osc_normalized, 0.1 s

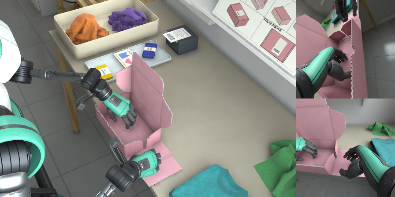R 444 -180 833, 15 62 -77, 99 -14 8, 42, tips 15 20 124, 21 77 126, 4 78 125, -12 78 122, -27 79 109. L 471 24 799, 16 10 -98, -50 86 0, 44, tips 15 -18 124, 21 -77 126, 4 -77 125, -13 -77 122, -28 -79 109. Base. Camera 80 -850 1871, 36 61 -70, 87 -50 1

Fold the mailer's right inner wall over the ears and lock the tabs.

[0.111, 0.015, 0.001, -0.095, 0.037, 0.052, 0.30, 0.000, 0.000, 0.000, 0.000, 0.000, 0.000, 0.000, -0.007, 0.000, 0.000, 0.000, 0.000, 0.000, 0.000, 0.000, 0.000, 0.000, 0.000, 0.000, 0.000, 0.000, -0.05, 0.000, 0.000, 0.000, 0.000, 0.000, 0.000, 0.000, 0.000, 0.000, 0.000, 0.000, 0.000, 0.000, 0.000, 0.000, 0.000, 0.000, 0.000]
